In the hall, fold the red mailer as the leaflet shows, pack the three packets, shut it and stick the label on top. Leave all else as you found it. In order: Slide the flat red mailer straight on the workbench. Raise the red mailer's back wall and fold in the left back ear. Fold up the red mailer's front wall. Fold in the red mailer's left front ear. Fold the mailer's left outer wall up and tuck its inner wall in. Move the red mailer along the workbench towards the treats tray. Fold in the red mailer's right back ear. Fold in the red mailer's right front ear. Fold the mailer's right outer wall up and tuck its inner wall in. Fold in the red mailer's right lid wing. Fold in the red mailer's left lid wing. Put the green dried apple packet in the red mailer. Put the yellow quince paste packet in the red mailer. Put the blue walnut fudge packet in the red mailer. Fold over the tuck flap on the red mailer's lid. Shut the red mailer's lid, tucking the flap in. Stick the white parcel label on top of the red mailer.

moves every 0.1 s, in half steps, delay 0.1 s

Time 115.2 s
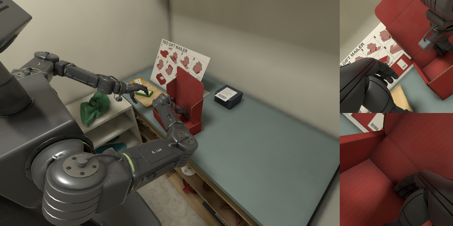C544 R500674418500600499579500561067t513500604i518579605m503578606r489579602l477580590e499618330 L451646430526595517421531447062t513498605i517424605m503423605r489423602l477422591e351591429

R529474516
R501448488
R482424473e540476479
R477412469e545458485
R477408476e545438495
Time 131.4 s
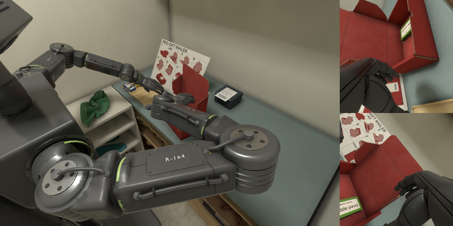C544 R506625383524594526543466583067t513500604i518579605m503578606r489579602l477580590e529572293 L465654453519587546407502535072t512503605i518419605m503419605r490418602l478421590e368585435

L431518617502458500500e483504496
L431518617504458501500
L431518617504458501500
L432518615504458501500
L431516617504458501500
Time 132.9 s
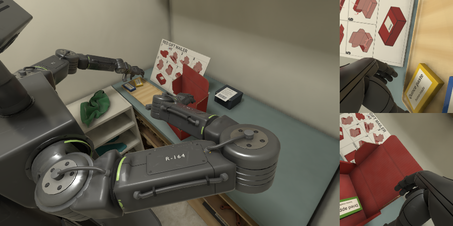C544 R506625383524594526543466583067t513500604i518579605m503578606r489579602l477580590e529572293 L429665513481584551407500464072t512503605i518419605m503419605r490418602l478421590e371592435

hold
L501498496
L503498495
hold
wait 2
L499498496
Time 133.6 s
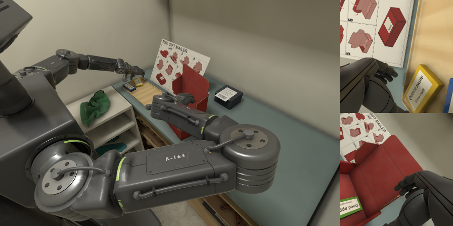C544 R506625383524594526543466584067t513500604i518579605m503578606r489579602l477580590e529572293 L429666513481584551407500464072t512503605i518419605m503419605r490418602l478421590e371592435

hold
L499512496
L499534496
L501548494
L501542496
L501532496
L499524496
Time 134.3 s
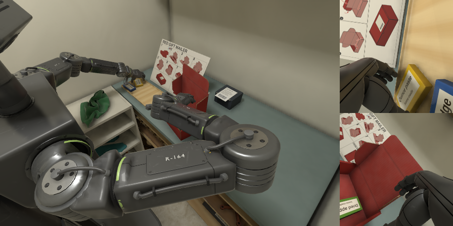C544 R506625383524594526543466584067t513500604i518579605m503578606r489579602l477580590e529572293 L429672512481584551407500464072t512503605i518419605m503419605r490418602l478421590e374596434

L499516496
L499508496
hold
hold
Lt500496500i501504500m500505500r500505500l499506502
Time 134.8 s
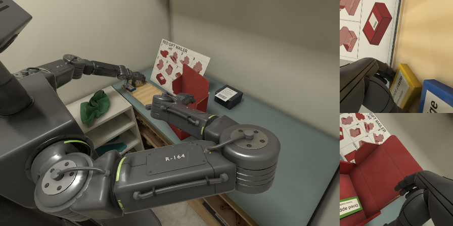C544 R506625383524594526543466583067t513500604i518579605m503578606r489579602l477580590e529572293 L429676512481584551407501464072t512503605i517419605m503419605r490418602l478421590e376598434

hold
Lt500496500i501505500m500505500r500505500l499505501
Lt500497500i501506500m500505500r500505500l500502499
Lt500496500i501506500m500505500r500505500
Li501506500m500505500r500505500
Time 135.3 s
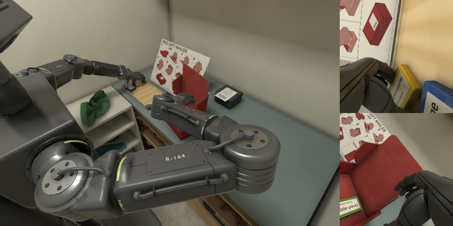C544 R506625383524594526543466583067t513500604i518579605m503578606r489579602l477580590e529572293 L430676512481584551407501464061t513498605i517422605m503425605r490425602l478430593e376599434

Lt500497500i501507501m500505500r500505500l499503499
Lt500497500i501507501m500505500r500505500l499505500
Lt500496500m500505500r500505500l500506500
Li501505500m500505500r500505500l500506500
Lt500501500m500499500r500505500l500506500
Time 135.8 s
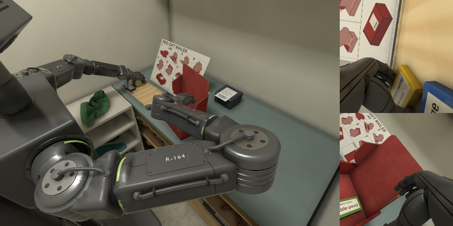C544 R506625383524594526543466583067t513500604i518579605m503578606r489579602l477580590e529572293 L430676512481584551407501465052t513494605i517426606m503432605r490432602l477435591e376599434

Lm500499500r500505500l500506500
Li501505500r500505500l500505500
Lr500505500l500505500
Lr500505500l500505500
Li501505500r500505500l500505500
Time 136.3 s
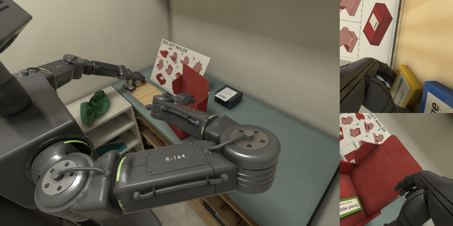C544 R506625383524594526543466583067t513500604i518579605m503578606r489579602l477580590e529572293 L430676512481584551407501464053t513495605i517428605m503431605r490440602l477443591e376599434

Lr500505500l500505500
Lr500505500l500504500
Li500505500r500505500l500504500
Lr500505500l500504500
Li501505500r500505500l500504500
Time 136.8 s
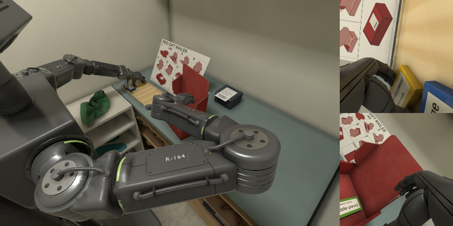C544 R506625383524594526543466583067t513500604i518579605m503578606r489579602l477580590e529572293 L430676512481584551407501464052t513495605i517430605m503431605r490447602l477450591e376599434

Li501505500r500505500l500504500
Lr500505500l500504500
Lr500505500
Li501505500r500505500
hold
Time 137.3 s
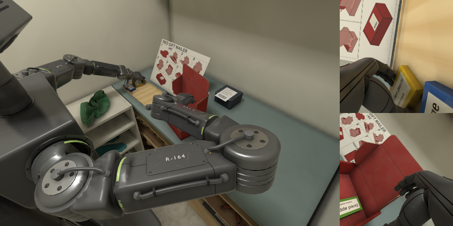C544 R506625383524594526543466583067t513500604i518579605m503578606r489579602l477580590e529572293 L430676512481584551407501464052t513495605i517432605m503431605r490456602l477456592e376598434

hold
Lt500497500i501501500m500501500r499490501l499491501
Lt500492500i500503500m500502500r500480500l500479500
Lt500488499i500506499m500503499
Lt500488499i500508499m500503499
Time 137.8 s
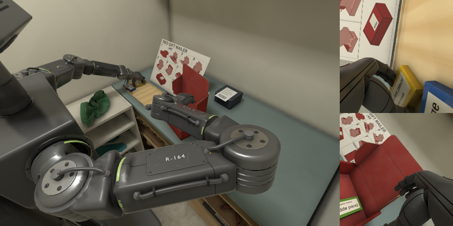C544 R506625383524594526543466583067t513500604i518579605m503578606r489579602l477580590e529572293 L430676512481584551407501464049t513493605i517432605m503431606r489444603l476443592e376598434

Lt501487499i501511499m500507499r500497500l500497500
L499486498r500502500l500503500
L497458497i501510499l500503500
L510438478500508502500t500487499i500510499
L531432442501520504500
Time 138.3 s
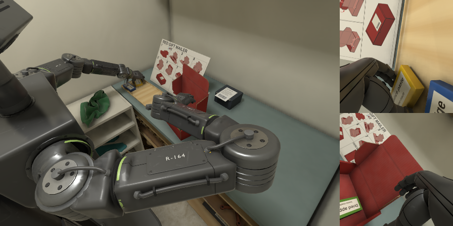C544 R506625383524594526543466584067t513500604i518579605m503578606r489579602l477580590e529572293 L429672512481584551406500465047t513493605i518434605m503433605r490440602l477438592e375597434

L552438408503534505500
L561446390503540505500
L562454384501544504500e468470498
L562460384501544504500e478474498
L561466381501546504500e489474501
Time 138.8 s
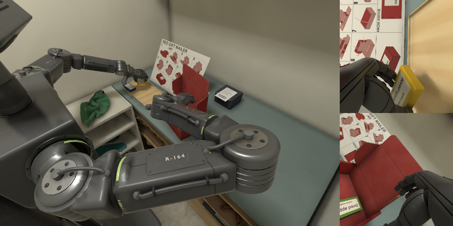C544 R506625383524594526543466583067t513500604i518579605m503578606r489579602l477580590e529572293 L441660493492583556401497489046t513493605i518434605m503433605r490440602l477439592e364590434

L561470379499546504500
L561472379499546504500
L561476379497546503500
L563480380498546501500
L565482380498546501500
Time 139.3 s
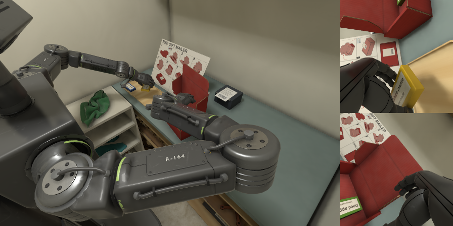C544 R506625383524594526543466584067t513500604i518579605m503578606r489579602l477580590e529572293 L455655468508582556403494523046t513493605i518434605m503433605r490440602l477439592e363585434

L567484381498546501500
L567488381496546501500e549486510
L569490383496544499500e562488509
L570490386496544499500
L574492387496544499500
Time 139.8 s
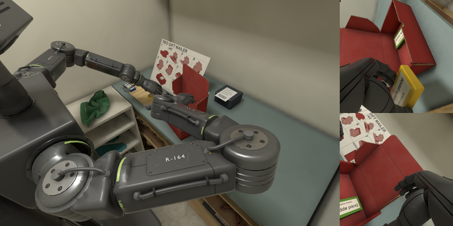C544 R506625383524594526543466583067t513500604i518579605m503578606r489579602l477580590e529572293 L470652444526583549416495553046t513493605i518434605m503433605r490440602l477439592e371583436

L576494389496544499500
L579494392495542497500
L582492397495540497500
L587492400495540495500
L590494405497538495500e599512482
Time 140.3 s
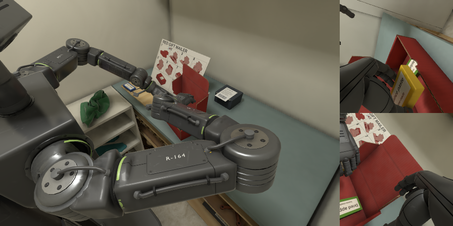C544 R506625383524594526543466583067t513500604i518579605m503578606r489579602l477580590e529572293 L488651420540584536437498577046t513493605i518434605m503433605r490440602l477439592e388582436

L595506427497530495500e601530474
L601524460e601546466
L586530485
L552522497
hold
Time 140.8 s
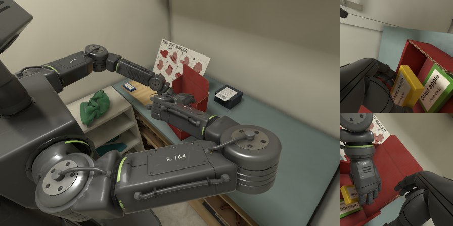C544 R506625383524594526543466583067t513500604i518579605m503578606r489579602l477580590e529572293 L509655409547584527450500587046t513493605i518434605m503433605r490440602l477439592e411589430

hold
L496498501
hold
hold
L500526500500502500500
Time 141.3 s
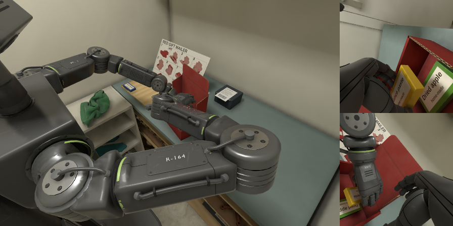C544 R506625383524594526543466583067t513500604i518579605m503578606r489579602l477580590e529572293 L510655409547584527450500587046t513493605i518434605m503433605r490440602l477439592e411590430

L500552500500506500500
L500576498500508500500
L500576498500508500500
L499558498
L499536498
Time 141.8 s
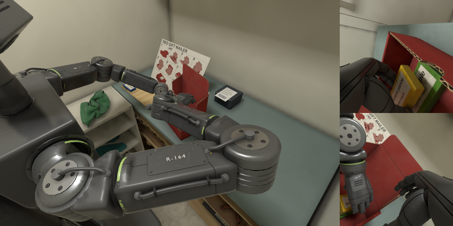C544 R506625383524594526543466583067t513500604i518579605m503578606r489579602l477580590e529572293 L510667409548584525454500589046t513493605i518434605m503433605r490440602l477439592e412599427

L498522500
L498516500t500489499i499507499m501503499
Lt500496500i500502500m500501500
Lt500501500i500499500m500499500r500499500l500499500
Lt500501500m500499500r500498500l500498500
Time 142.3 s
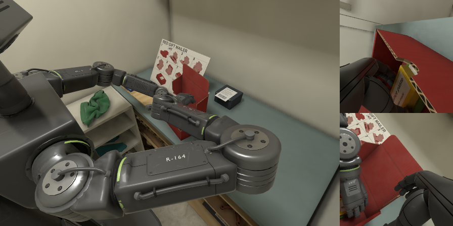C544 R506625383524594526543466583067t513500604i518579605m503578606r489579602l477580590e529572293 L510672409548584525454500589049t513494605i517433605m503433605r490440602l477438592e413605425

Lt500502500i500498500m500498500r500497500l500497500
L499500498t500502500i500498500m500497500r500497500l500497500
Lt500505500i500493500m500493500r500493500l500493500
Lt500505500i500490500m500491500r500485500l500487499
Lt500503500i500492500r500485500l500487499
Li500497500
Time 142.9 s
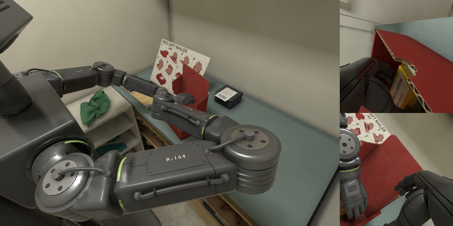C544 R506625383524594526543466583067t513500604i518579605m503578606r489579602l477580590e529572293 L510672409548584525454500589063t513499605i517424605m503424605r489428603l477426592e413605425

L498498500t500499500m500499500l500497499
hold
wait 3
L496498501
hold
hold
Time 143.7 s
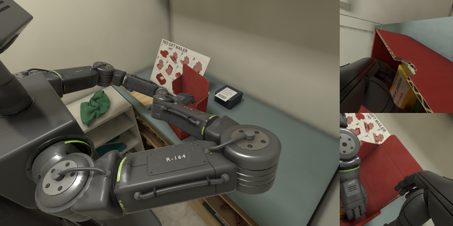C544 R506625383524594526543466583067t513500604i518579605m503578606r489579602l477580590e529572293 L510672409548584525454500589064t513499605i517423605m503422605r489422602l477422591e413605425

hold
L493454496e496462516
L484410490e488426530
L464380480
L442388475500498500500t500497500i500502500m500503500r500502500l500501501
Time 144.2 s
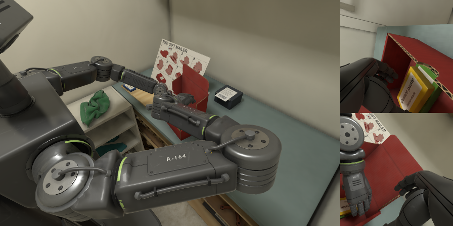C544 R506625383524594526543466583067t513500604i518579605m503578606r489579602l477580590e529572293 L509663409548584525454500589064t513499605i517423605m503422605r489422602l477422591e411599427

L429420505498484500500t500496500m500501500r500503500
L421458542498468501500t500491500i500504500m500502500
L420484573495456503500t500499500i500501500
L419494583495454503500m500502500
L419498585496452501500m500501500
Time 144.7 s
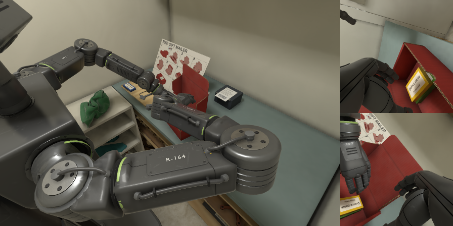C544 R506625383524594526543466583067t513500604i518579605m503578606r489579602l477580590e529572293 L492651417541585533436501577057t513494605i517425605m503425605r490424602l477423591e394582436

L419500583498452501500
L421502583498452501500
L423504584498452501500
L423506584498452501500
L423508584498452501500
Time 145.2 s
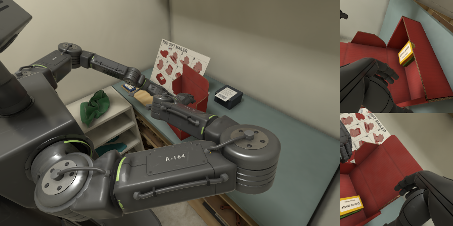C544 R506625383524594526543466583067t513500604i518579605m503578606r489579602l477580590e529572293 L476651434528586543415502552058t513496605i517425605m503425605r490424602l477423591e378586436

L423508584498452500500
L424510582498452500500
L424510580498452501500e449500489
L426512580498452501500
L426512580498452501500
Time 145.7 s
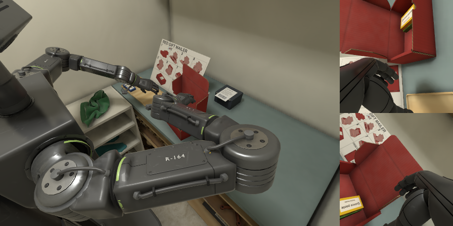C544 R506625383524594526543466583067t513500604i518579605m503578606r489579602l477580590e529572293 L459654453512587548402503519058t513496605i517425605m503425605r490424602l477423591e363588434

L426514582498452501500
L424512582498452501500
L424514580498452500500
L424514580498452500500
L424514580498452500500
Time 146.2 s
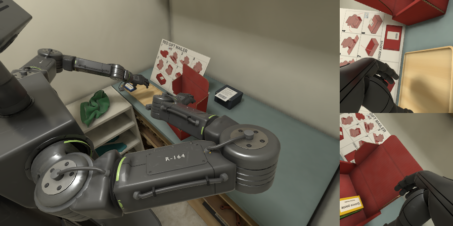C544 R506625383524594526543466583067t513500604i518579605m503578606r489579602l477580590e529572293 L441657473493588546402503479058t513496605i517425605m503425605r490424602l477423591e354589431

L424514582498452501500
L424514582498452501500
L424514582498452501500e504502501
L424516580498452501500e513502505
L429520577498454500500
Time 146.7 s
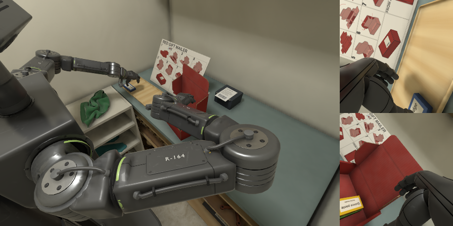C544 R506625383524594526543466583067t513500604i518579605m503578606r489579602l477580590e529572293 L425661489478589539414501449058t513496605i517425605m503425605r490424602l477423591e353589431

L438528567498460500500
L458522543498474500500
hold
L495500503
hold
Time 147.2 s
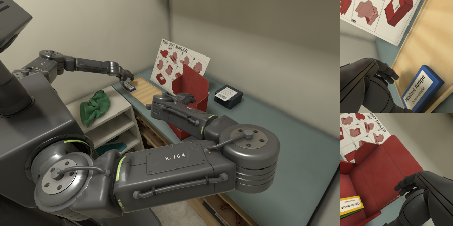C544 R506625383524594526543466584067t513500604i518579605m503578606r489579602l477580590e529572293 L415665500470590531427500431058t513496605i517425605m503425605r490424602l477423591e356591431

hold
L500498498
hold
L500512498
L504536499
L505548497
L503544497
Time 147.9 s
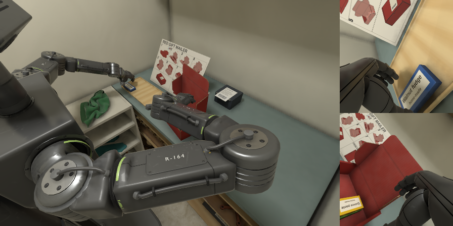C544 R506625383524594526543466583067t513500604i518579605m503578606r489579602l477580590e529572293 L415670500470590532427500431058t513496605i517425605m503425605r490424602l477423591e358593432

L504526499
L507510504
L511502507
L512498509
L508500508
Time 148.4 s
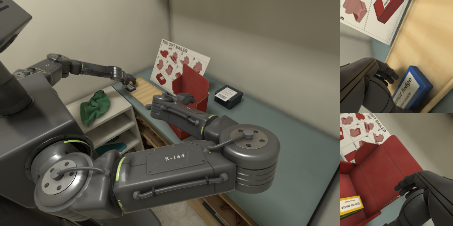C544 R506625383524594526543466584067t513500604i518579605m503578606r489579602l477580590e529572293 L417674501470590532427500431058t513496605i517425605m503425605r490424602l477423591e360595432

L507504504
L502508500
L500510498
L499508498
hold
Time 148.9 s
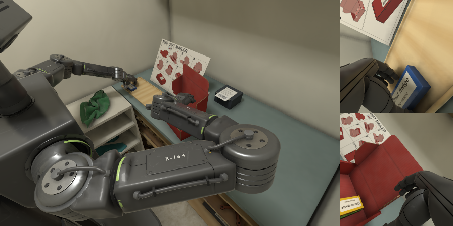C544 R506625383524594526543466584067t513500604i518579605m503578606r489579602l477580590e529572293 L418676502470590532427500431058t512496604i517425605m503425605r490424602l477423591e363597432

hold
Li501501500
Lt500495500i501505500m500505500r500504500l500507501
hold
Lt500495500i500505500m500505500r500505500
Lt500495500i500505500m500505500r500505500l499504500
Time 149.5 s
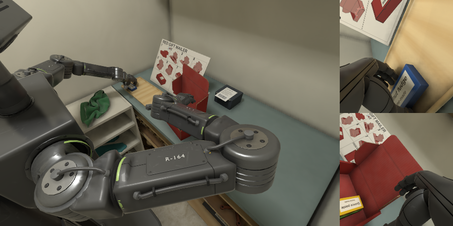C544 R506625383524594526543466583067t513500604i518579605m503578606r489579602l477580590e529572293 L418676502471590532427501431052t513493605i517427605m503429605r490428602l477430592e363597432

Lt500496500i500506500m500505500r500505500l499504500
Lt500496500m500505500r500505500
Lt500496500i501505500m500505500r500505500l500504500
Lt500501500i501505500m500500499r500505500l500504500
Li501505500r500505500l500504500
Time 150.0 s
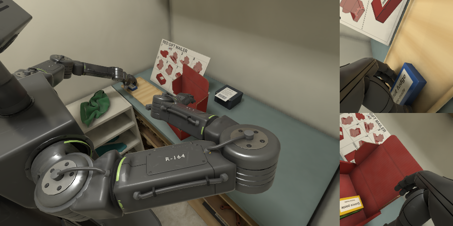C544 R506625383524594526543466583067t513500604i518579605m503578606r489579602l477580590e529572293 L418676502471590532427501431044t513489605i517430605m503434606r490435602l477435592e363597432

Lr500506500l500504500
Li500505500r500506500l500504500
Li500505500m500499501r500506500l500504500
Li500505500r500501499l500505500
Li500505500l500505500
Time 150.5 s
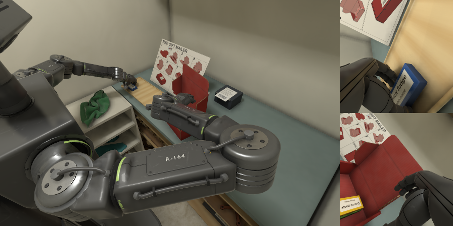C544 R506625383524594526543466583067t513500604i518579605m503578606r489579602l477580590e529572293 L418676502471590532427501431045t513491605i517435605m503433605r489441603l477441592e363597432

Ll500506500
Li501505500l500506500
Lt500496500i501501500m500501500r500499500l500492500
Lt500491499i501503499m500503499
Lt500486499i500506499m500504499r501500500
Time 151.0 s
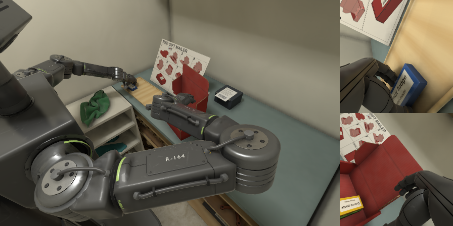C544 R506625383524594526543466583067t513500604i518579605m503578606r489579602l477580590e529572293 L418676502471590532427501431043t513490605i517435605m503433605r489440602l477441592e363597432

Li500507499r500501500
Lt500487499i500510499m500504500r500502500l500501500
hold
Lm500504499r500503499
Lt501488498i500509499
L499486498
L499458498
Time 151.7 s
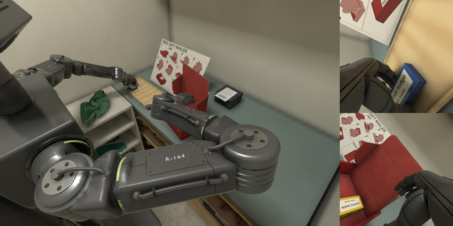C544 R506625383524594526543466583067t513500604i518579605m503578606r489579602l477580590e529572293 L418676502471590532427501431040t513488605i517435605m503435605r489440602l477439592e363597432

L515438481500508502500t500489499m500502500r500502500
L543438453501522502500t500491499i500507499r500501500
L564450426501536504500e485474500
L569460414501544504500t500489499i500508499r500502500e489476501
L564468409499546504500t500487498
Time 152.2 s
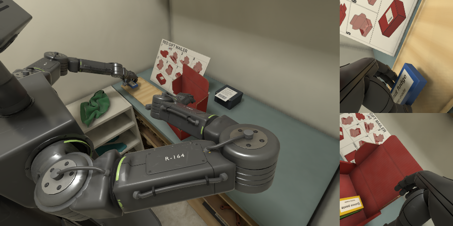C544 R505625383524594526543466584067t513500604i518579605m503578606r489579602l477580590e529572293 L423666496473590535421500439040t513489605i517436605m503436605r489440602l477439592e359592432

L556472409500548502500
L550474408498548501500m500503499r500503499
L543474410498548501500i500509498
L542476409498548501500
L539478411498546501500
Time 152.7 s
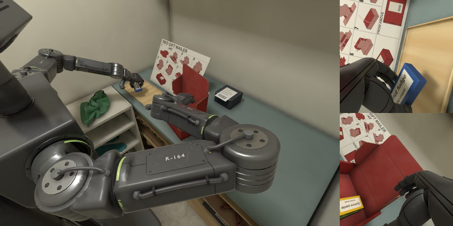C544 R506625383524594526543466584067t513500604i518579605m503578606r489579602l477580590e529572293 L436660478484589543405498470040t513488605i517436605m503436605r489441602l477439592e355589432

L538482415498546500500
L538482417498546500500
L539484419498548500500
L540484422498548500500
L542486424498548500500e518486509
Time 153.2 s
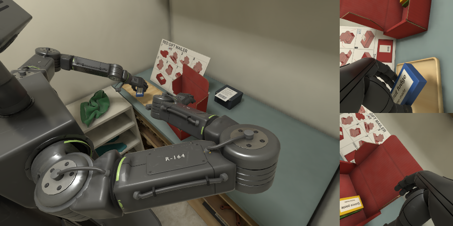C544 R506625383524594526543466583067t513500604i518579605m503578606r489579602l477580590e529572293 L445656460499590545400497504040t513489604i517437605m503436605r489441602l477439592e354587431

L545486429498548500500
L548486432498546500500
L551488437498546500500
L556488440498546500500
L562488443499546498500
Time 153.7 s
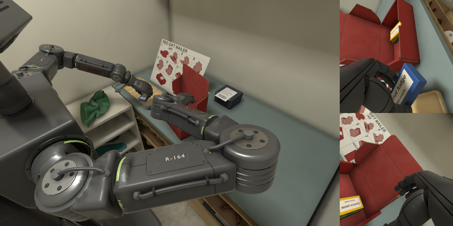C544 R506625383524594526543466583067t513500604i518579605m503578606r489579602l477580590e529572293 L455653445515590541408497539040t513489604i517437605m503436605r489441602l477439592e359585433

L565488446499548498500
L570488450499548498500
L576488453499546498500
L583490457499546498500
L588490462499546498500t499486498i500508499m501502500
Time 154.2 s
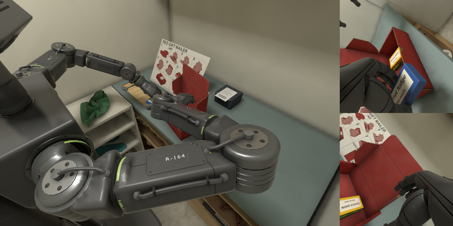C544 R506625383524594526543466583067t513500604i518579605m503578606r489579602l477580590e529572293 L472651433530590531429499571040t513489604i517437605m503436605r489441602l477439592e376586436

L595494466499544498500
L603504477499534498500e609530486
L608524488500520498500e617536476
L589530498500508498500e597530475
L554522499
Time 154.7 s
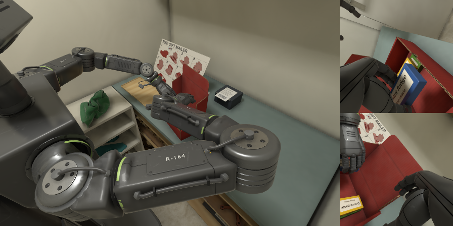C544 R506625383524594526543466583067t513500604i518579605m503578606r489579602l477580590e529572293 L494653428537590521450500587040t513489604i517436605m504436605r489441602l477439592e399593433

hold
hold
hold
hold
hold
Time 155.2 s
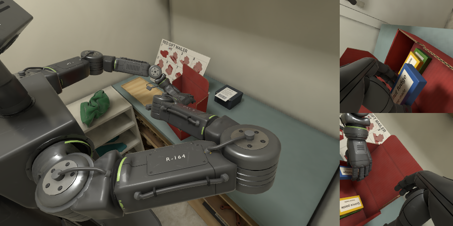C544 R506625383524594526543466583067t513500604i518579605m503578606r489579602l477580590e529572293 L499655428538590521450500587040t513489604i517436605m504436605r489441602l477439592e402594432

hold
L498498500
L498498500
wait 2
L500534498500502500500
L503572497500504500500
